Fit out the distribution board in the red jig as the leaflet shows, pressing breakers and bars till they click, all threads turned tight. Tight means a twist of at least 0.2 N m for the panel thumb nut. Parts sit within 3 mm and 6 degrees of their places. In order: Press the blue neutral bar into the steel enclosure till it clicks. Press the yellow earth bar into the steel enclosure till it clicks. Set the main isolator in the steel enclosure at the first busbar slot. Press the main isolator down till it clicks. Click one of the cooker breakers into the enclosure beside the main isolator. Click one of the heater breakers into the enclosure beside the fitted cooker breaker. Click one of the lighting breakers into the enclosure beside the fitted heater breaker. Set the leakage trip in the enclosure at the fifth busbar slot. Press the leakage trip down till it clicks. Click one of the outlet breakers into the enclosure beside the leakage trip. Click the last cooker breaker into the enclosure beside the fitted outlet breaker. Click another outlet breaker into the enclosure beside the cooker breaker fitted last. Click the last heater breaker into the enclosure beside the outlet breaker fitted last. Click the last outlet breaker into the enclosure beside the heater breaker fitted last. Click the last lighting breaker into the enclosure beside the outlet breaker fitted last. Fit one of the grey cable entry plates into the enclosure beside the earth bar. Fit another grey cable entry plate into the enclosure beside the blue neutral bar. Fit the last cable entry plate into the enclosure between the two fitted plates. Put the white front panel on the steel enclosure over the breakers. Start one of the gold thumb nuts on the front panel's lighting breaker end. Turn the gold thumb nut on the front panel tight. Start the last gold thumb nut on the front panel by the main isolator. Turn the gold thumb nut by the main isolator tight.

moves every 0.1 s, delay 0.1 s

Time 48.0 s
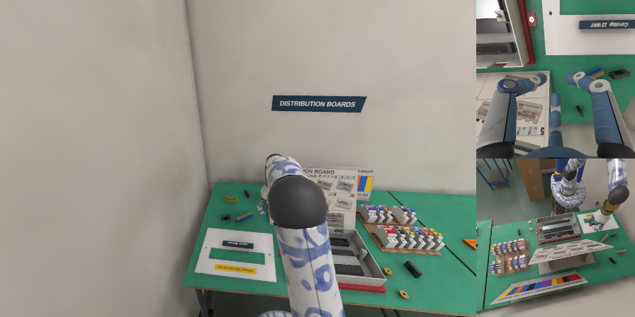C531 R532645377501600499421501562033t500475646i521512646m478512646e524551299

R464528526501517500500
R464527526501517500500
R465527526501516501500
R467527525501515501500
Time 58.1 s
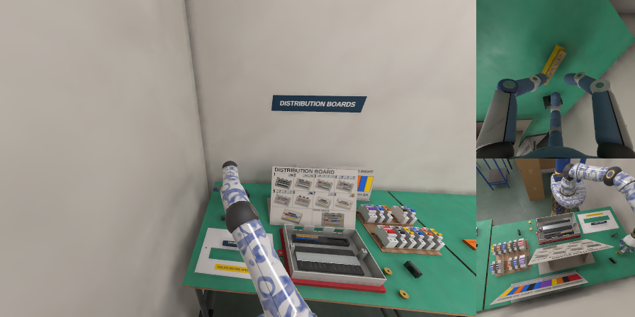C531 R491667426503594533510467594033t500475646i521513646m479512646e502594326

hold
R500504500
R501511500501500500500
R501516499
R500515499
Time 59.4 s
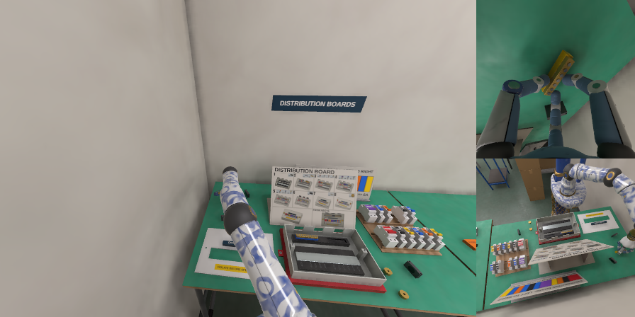C531 R491674426503594534510466594024t500481646i518510646m483510647e501596326

Rt500504501i497498501m503498501
Rt500498501i499499502
Ri497498500m499500500
Rt500504498i497498498m504498498
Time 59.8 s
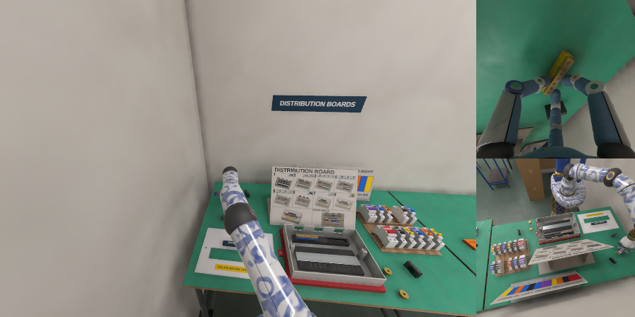C531 R491674426503594534510466594020t500481647i516509647m485509647e501596326

Rt500509497i493496496m508495496
R500498500t500508498m507496497
R500488500t500507498m506496497e497497497
R501477499i495496498m506496497
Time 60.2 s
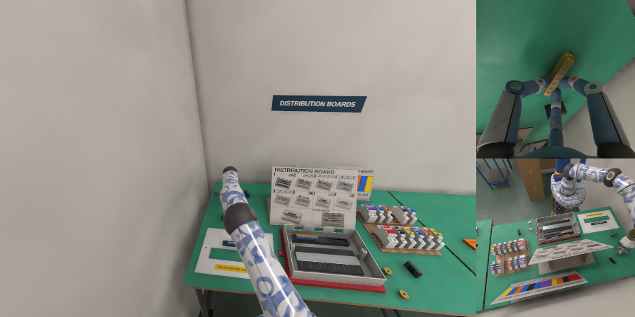C531 R491673426503594534510466594014t500483646i512508645m489508645e501596326

R503470495t500508496i495496497m506495496
R507468490t500509496i494495497m507494496
R515476477t500510495i493494496m507493496
R524486464500501500500
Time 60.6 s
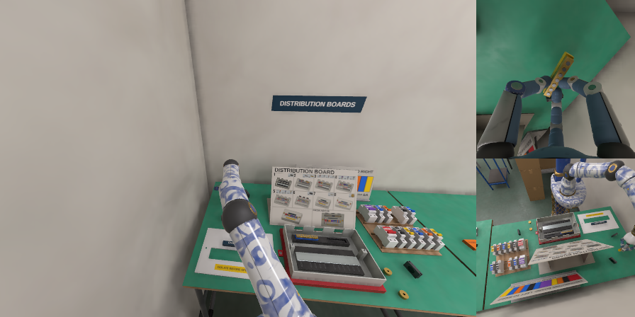C531 R493661423503594534510466593011t500484646i510508644m491508644e500589322

R528493457t500512495i492493495m508492495
R529497454
R529498454t500514493i491492494m509491493
R530497455i491491494m509490493
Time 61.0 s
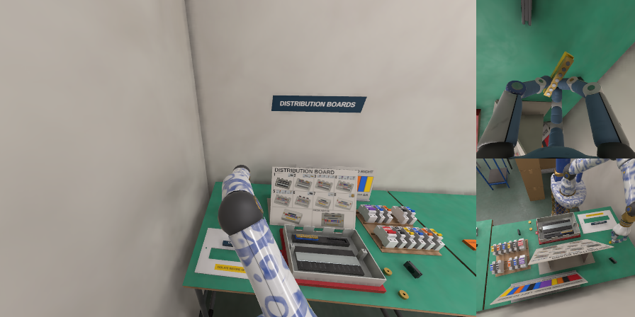C531 R505658404503594535511465593010t500484646i509507644m492508644e501569309

R531497456t500515492i491490493m510489492
R532497457498500500500
R536497460497500500500t500517491i490489492m511487491e519478478
R541497466496500500500
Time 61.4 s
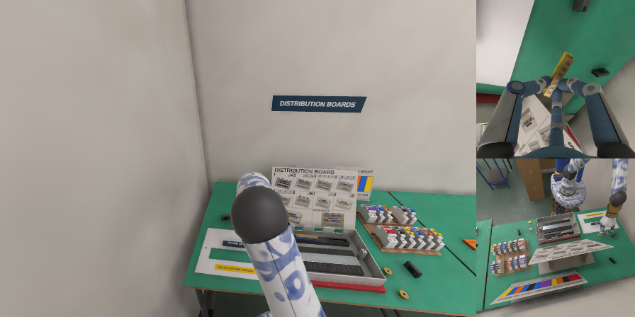C531 R519657386503594534511466593009t500484646i508507644m493507644e508555297

R546496474495500500500
R550496481494500500500
R552496486493499500500i491488492m509487492
R552496488493499500500
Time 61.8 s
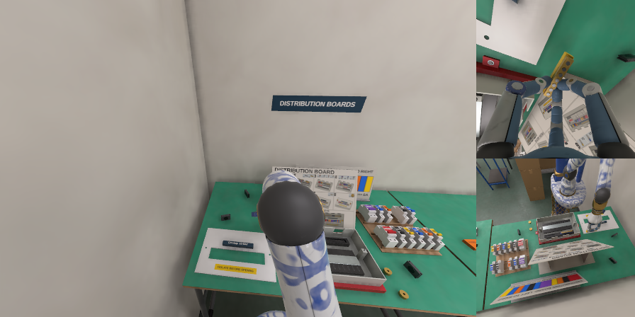C531 R539655375502596527510473596008t500484646i507507643m493507644e519548292

R552496489493500500500
R552496490493500500500
R553496490493500500500i492487493m508486492e516507516
R553496489493499500500
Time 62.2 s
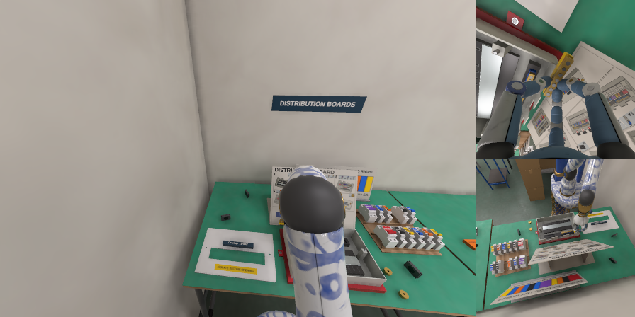C531 R562653370501599517510483598008t500484646i507507643m493507644e528548296

R552496489493499500500
R553496489493500500500
R552497490493500500500
R552496490493500500500
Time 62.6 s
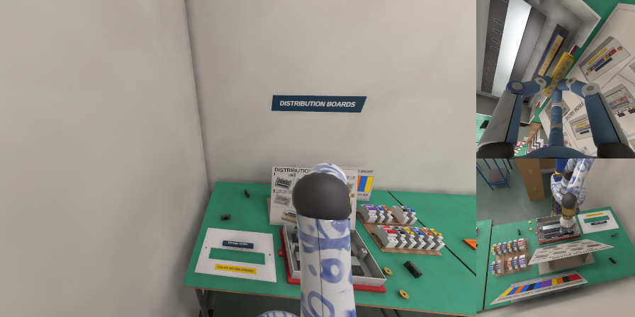C531 R585652365500600506509494599008t500484646i507507644m493507644e537552303

R552496489493499500500i494487493m507486493
R551499489493499500500e526519519
R543511492495500500500e523522520
R531524495496500500500
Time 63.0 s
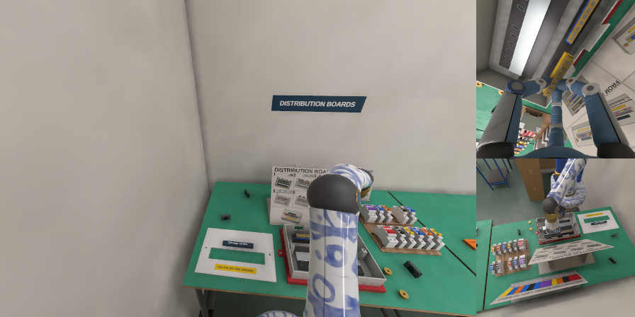C531 R607651360499600496508504600008t500484646i507507644m493507644e548559312

R516528497
R505525499
R500515499t500518490i495487494m506485493
hold
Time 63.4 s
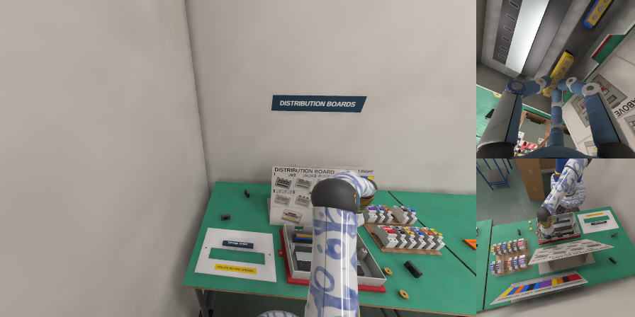C531 R614662359499600493508507599008t500484646i507507644m493507644e555567318

hold
hold
hold
Ri496487494m505485494
R500500501501500500500
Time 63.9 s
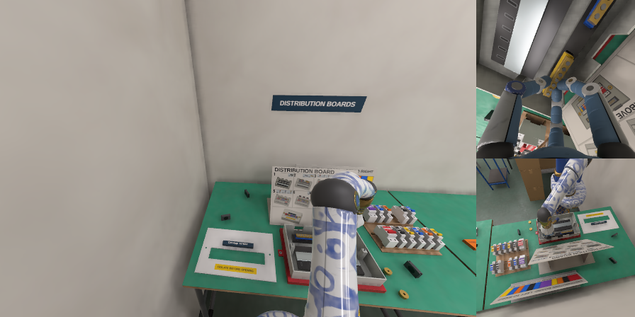C531 R614663359499600493508507599008t500484646i507507644m493507644e554567318

R500502501503500501500
R500503500504500502500
R500503500504500503500
R500503501504500503500i497486495m504485494
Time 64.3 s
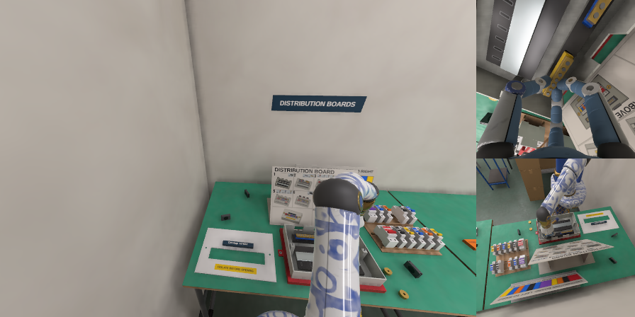C531 R614664359497600497508503600008t500484646i507506644m493506644e555566317

R501503500504500502500
R501504500
R500504500501500501500
R500504500
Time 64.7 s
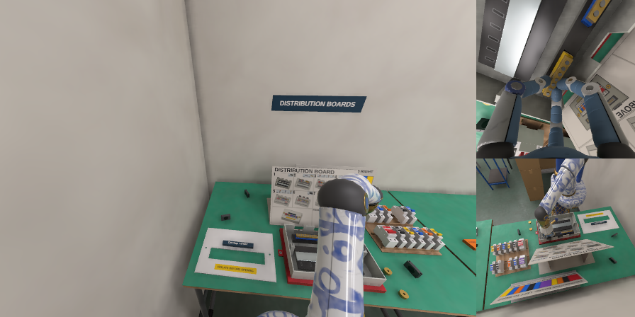C531 R614666359495600501508499600008t500483646i508506644m493506644e558566316

R500504500
R500506500
R500507500
R500508500
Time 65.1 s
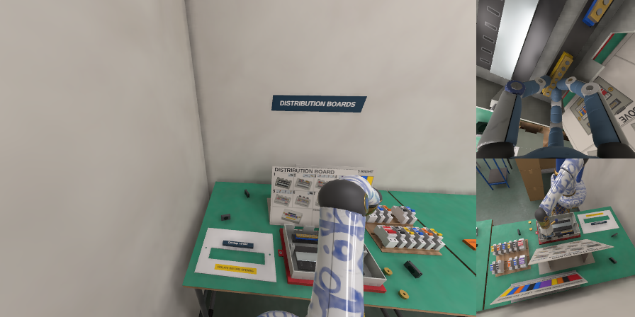C531 R614668359494600502508499600008t500483647i508506644m493506644e558566316

R500510500
R500511500
Rt500517492i488492491m513491490
hold
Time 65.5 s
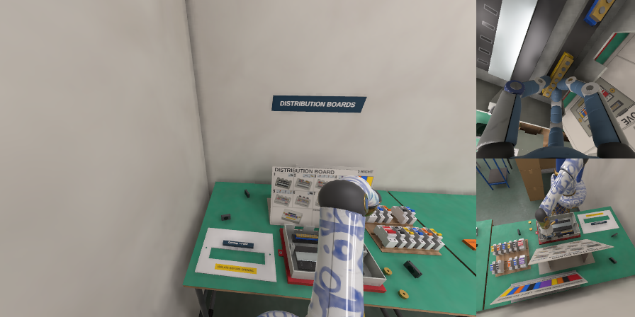C531 R614669360494600502508498600008t500483646i508506644m493506644e559567317

hold
hold
R500504501t500508497i494495496m506494496
R500502501t500499500i500499500m500499500
R500501502i501500500m499500500
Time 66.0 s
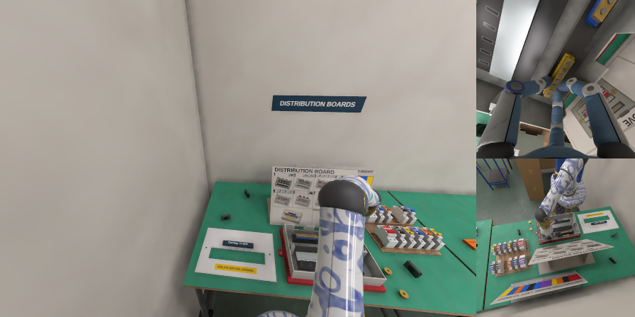C531 R614669359494600502508499600007t500485645i507508643m494508643e559567317

Rt500498500i502500500m499501500
Rt500498500i502501500m498501500
hold
R500501500
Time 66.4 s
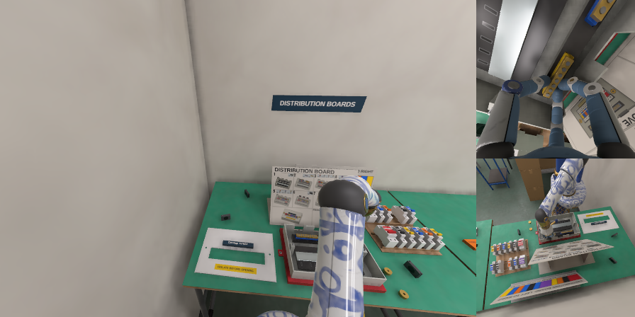C531 R614669359494600502508499600012t500481645i509508643m493508644e559567317

R500498500
R500487500
R501475500500499500500t500498500i502501500m498501500
R508467500498494498500t500491501i511505502m488505502
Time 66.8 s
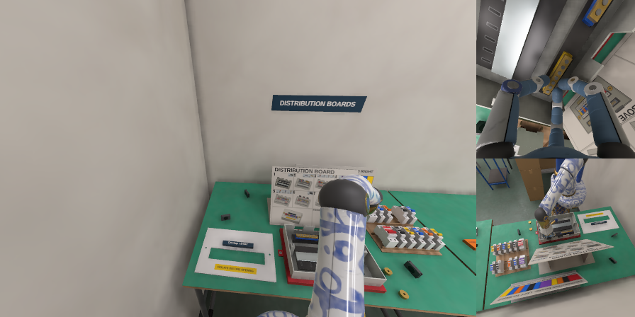C531 R614665359494600502508499600014t500481646i509509644m492509644e558566316

R516467500496487496500t500485501i518508503m482508503
R526479501494479493500t500481501i521510503m478510503
R533491502492473491500t500487500i517508501m483508501e509514511
R536497503491470491500e510518513
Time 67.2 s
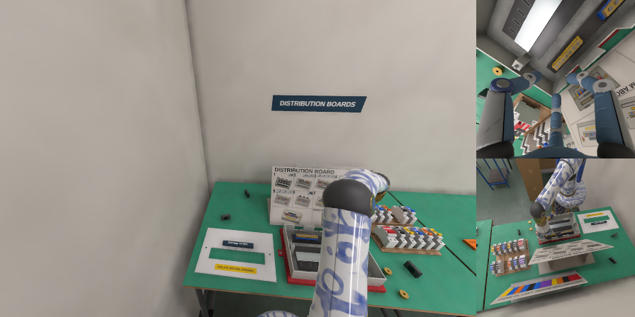C531 R623654360502600495484506599050t500464647i527517646m473517647e560565314

R537498503491470490500i505502500
R537497502491470490500
R535497502492470490500m499500500
R536497502492470490500m499500500
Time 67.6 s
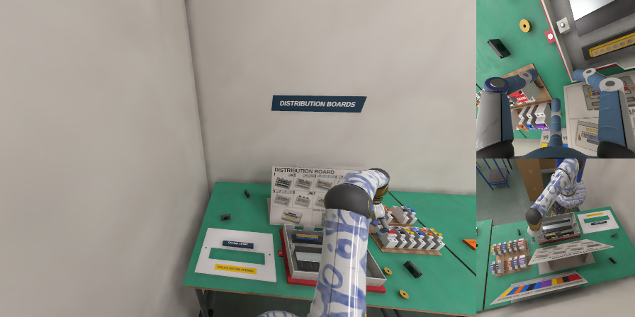C531 R639653361520597486444523580063t500460646i534520646m466520646e565572319

R537497501492470489500
R536498501492470489500
R535497501492470490500
R536497501492471490500
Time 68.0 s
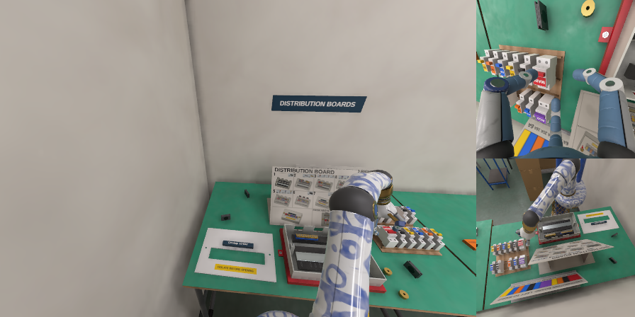C531 R655652361539591488420541544064t500460646i534520647m466520646e569574319

R535498501492472490500
R526501501494478492500
R517504501497485495500
R508503501499493497500
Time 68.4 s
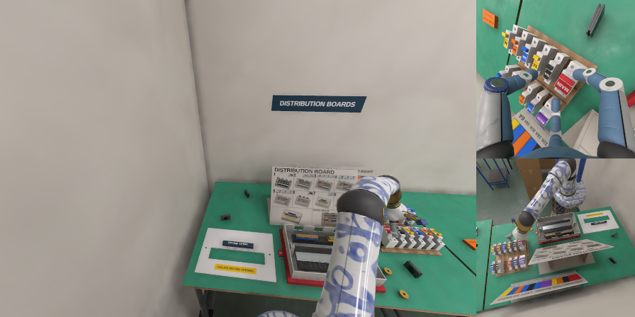C531 R669651362553585495415553508064t500460646i534520647m466520646e573575317

hold
hold
hold
R500506500
